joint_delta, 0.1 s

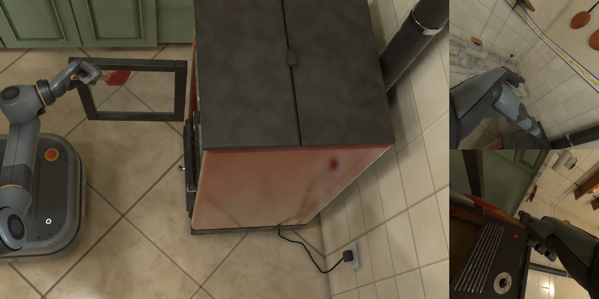R joints 24 23 -93 94 -76 -71 39, 398 87 818, 96 -22 -16, 26 93 24, 0, tips 68 95 79, 25 45 64, 6 45 59, -14 41 51. L joints -22 92 78 132 -114 90 -41, 432 329 1353, 95 -22 -24, -20 -97 11, 96, tips 17 13 122, 29 -106 124, 6 -107 125, -18 -107 121. Torso joints 639. Camera 528 -543 1997, 12 35 -93, 99 -7 10

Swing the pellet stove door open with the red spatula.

R504535511575517500456500t499500500i500501499m500501499r500501501
